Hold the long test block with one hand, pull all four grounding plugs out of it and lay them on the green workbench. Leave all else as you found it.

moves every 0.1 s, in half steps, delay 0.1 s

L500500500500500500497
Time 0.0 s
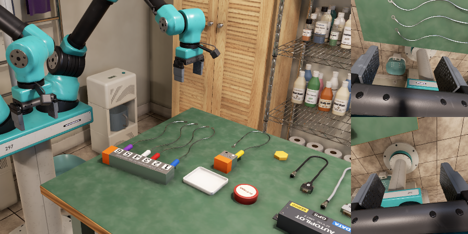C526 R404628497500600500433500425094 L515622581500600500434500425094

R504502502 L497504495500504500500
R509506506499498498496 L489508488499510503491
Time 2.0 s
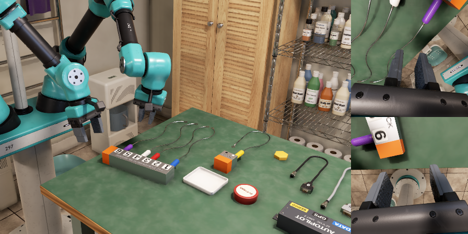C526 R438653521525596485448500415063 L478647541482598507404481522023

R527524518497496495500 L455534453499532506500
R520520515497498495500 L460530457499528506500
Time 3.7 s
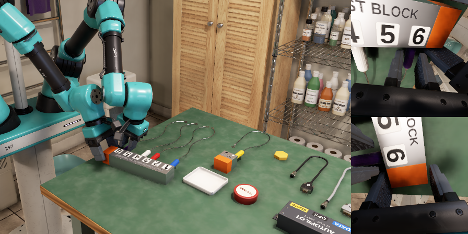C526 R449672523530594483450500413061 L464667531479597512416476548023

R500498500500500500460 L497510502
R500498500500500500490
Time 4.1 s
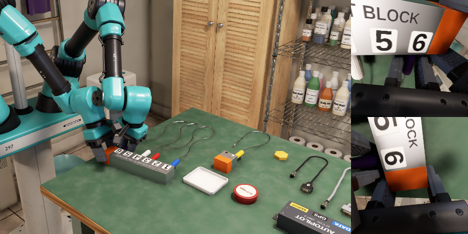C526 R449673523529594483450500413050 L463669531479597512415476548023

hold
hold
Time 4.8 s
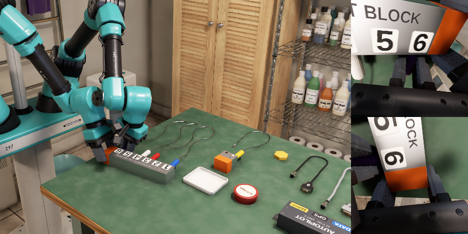C526 R449673523529594483450500413050 L463669531479597512415476547015

L509500523502494499500
L510500525502494499500
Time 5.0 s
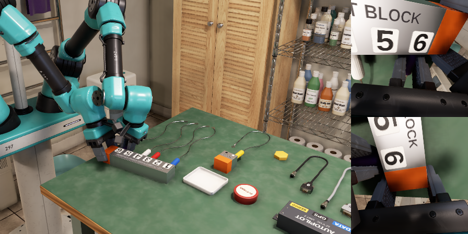C526 R449673524530594484452500412050 L464669532479597511414476545015

L510500525
L510500522
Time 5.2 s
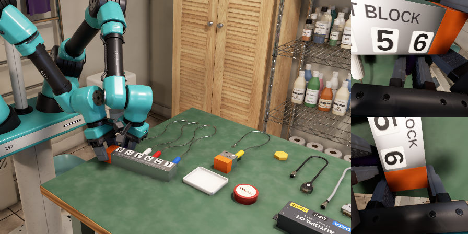C526 R450673525530594484454500411050 L464669533479597510413476544015

L510500522504500499500
L511500524
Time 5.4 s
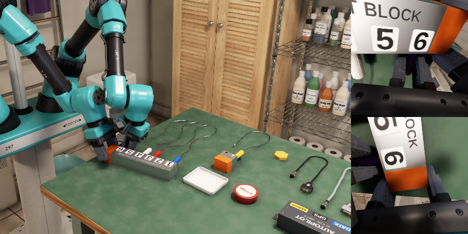C526 R450673525530594484454500411050 L464669534479597510413476544015

L511500524
L511500524
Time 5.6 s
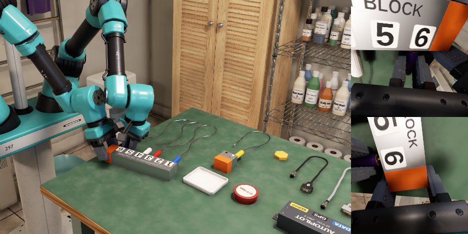C526 R450673525530594484454500411050 L465669535479597510413476543015

L511500524
L511500524
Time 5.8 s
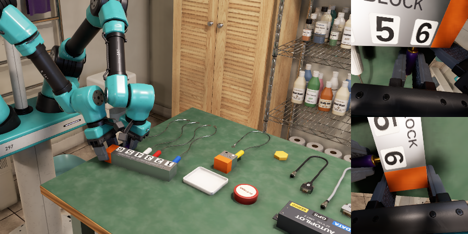C526 R450673525530594484454500411050 L466669537479597511413476543015

L510500522
L511500519
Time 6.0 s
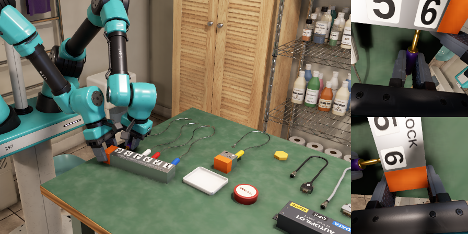C526 R449673523530594483451500413050 L467669539479597512413476543015

L510502515
L507506514
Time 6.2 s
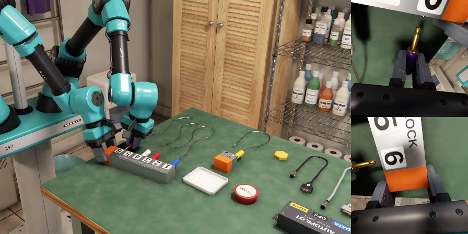C526 R449673523530594483451500413050 L468669541479597512413476543015

L505510511498502501500
L505514507
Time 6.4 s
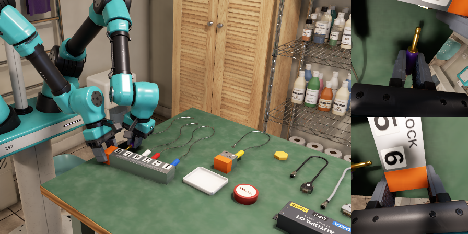C526 R449673523530594483451500413050 L469670543479597512413476543015

L502514503
L500510500
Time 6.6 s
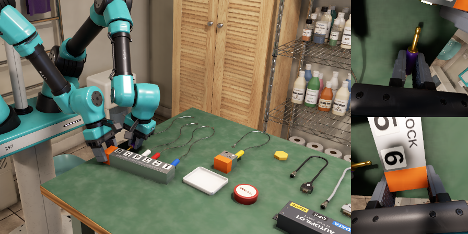C526 R449673523530594483451500413050 L469672543479597511414476544015

hold
hold
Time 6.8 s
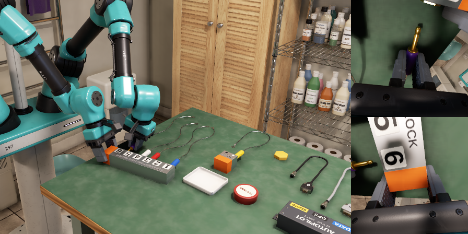C526 R449673523530594483451500413050 L469673543479597511414476544015

hold
R498498501500502500516 L500500500500502500511
hold
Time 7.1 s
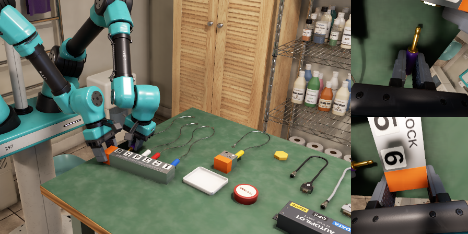C526 R449673523530594483451500413050 L469673543479597511414476544015

hold
hold
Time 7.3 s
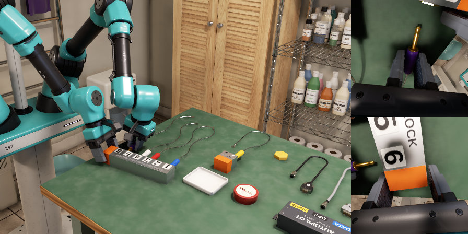C526 R449672523530594483450500413064 L469673543479597512414476545025

L503494501
L506480498
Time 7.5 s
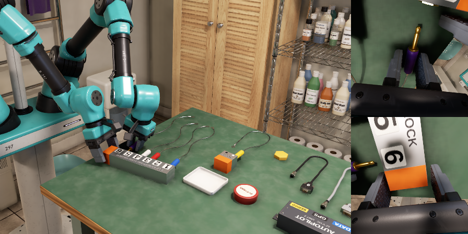C526 R449672523530594483450500413066 L469673543479597512414476545025

R505500497 L510464490
R514500493 L516450484
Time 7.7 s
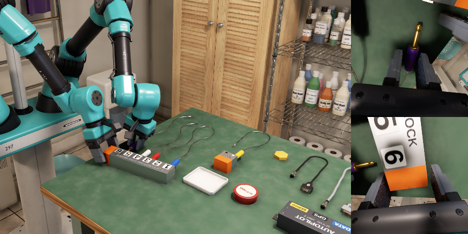C526 R449672523530594483450500413066 L470671543479597512414476545026

R527498486 L523456467497500502500
R537496479 L534474440493500505500
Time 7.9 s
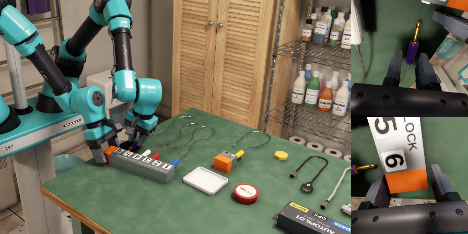C526 R450673522530594483450500413066 L471665541479597512414476545026

R543496475 L537490426492500506500
R543496478 L531498432492502503500
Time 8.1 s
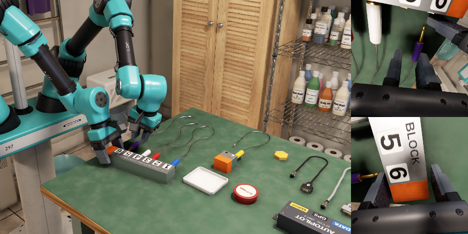C526 R454672520530594483450500413066 L475662535477597509414475546026

R538494481 L526500446494502502500
R529496485 L519502460
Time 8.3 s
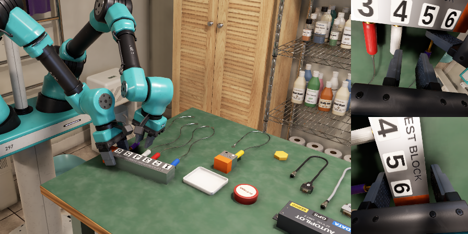C526 R459672517530594483450500413066 L478661528476597507415476547026

R516498491 L511502478497500502500
R507498495
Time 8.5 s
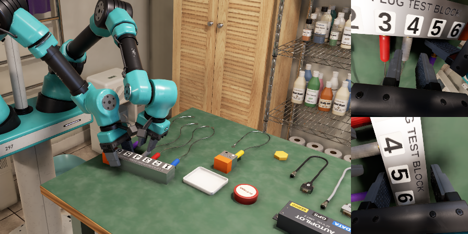C526 R462671516530594483450500413066 L480661523475597506415476547026

hold
hold
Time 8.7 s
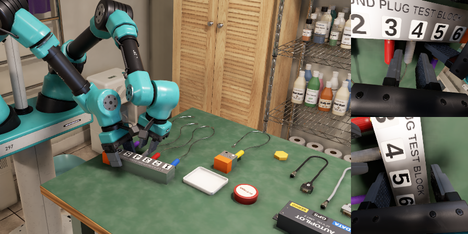C526 R463671515530594483450500413066 L481662522474597504416475548026

R500500500
R500500500500500500460 L497508499
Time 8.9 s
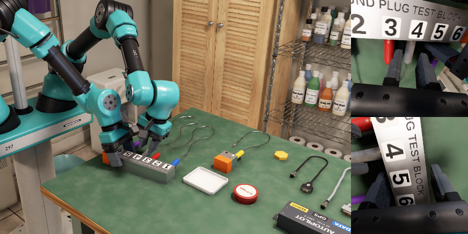C526 R463671515530594483450500413066 L481662522474597504416475548026

R500500500500500500460 L493522500
R500500500500500500460 L491534501
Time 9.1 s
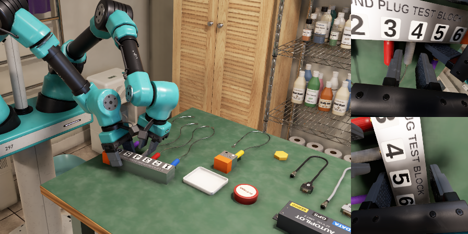C526 R463671515530594483450500413059 L480663522474597504416475548026

R500500500500500500460 L492534503
R500500500500502500490 L494526502
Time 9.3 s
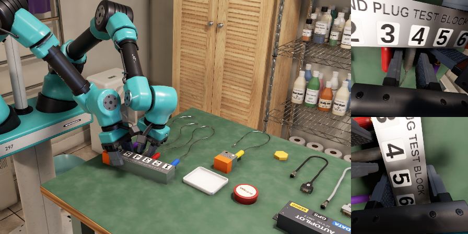C526 R463671515530594483451500413052 L480667522474597504416475548026

R500500500500502500490
R500500500500502500490
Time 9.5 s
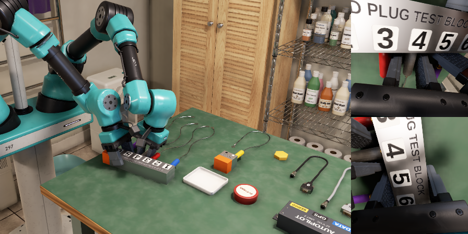C526 R463671515530594483451500413052 L479669522474597504416475548026

hold
L500500500500500500475
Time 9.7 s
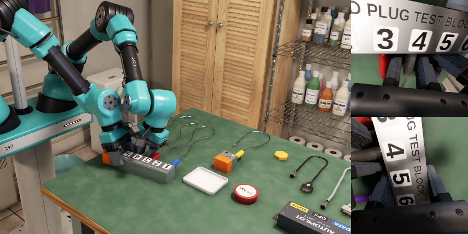C526 R463671515530594483451500413052 L479669522474597504416475548026

hold
hold
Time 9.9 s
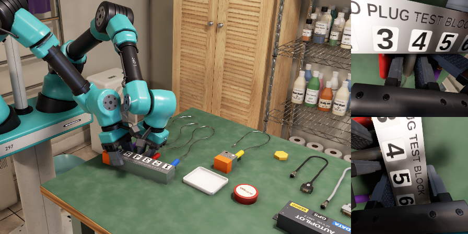C526 R463671515530594483451500413052 L479669522474597504416475548018

hold
hold
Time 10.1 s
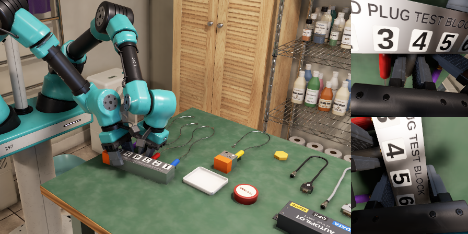C526 R463671515530594483451500413052 L479669522474597504416475548015

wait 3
L502500511502496499500
L506500520502494499500
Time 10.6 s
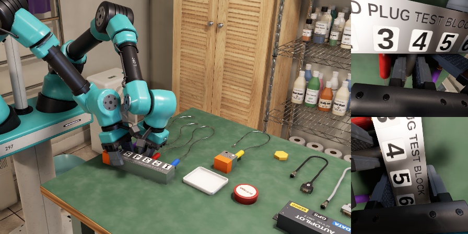C526 R463671515530594483451500413052 L479669522474597504415476547015

L509500528502492499500
L510500529502492499500
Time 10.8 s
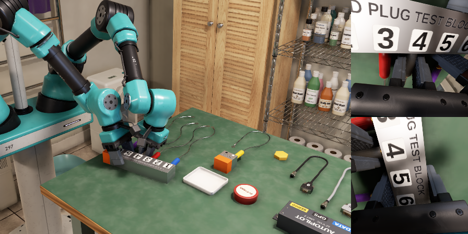C526 R463671516530594484453500412052 L479669523475597503414476545015

R496500488 L511500526
L513500525
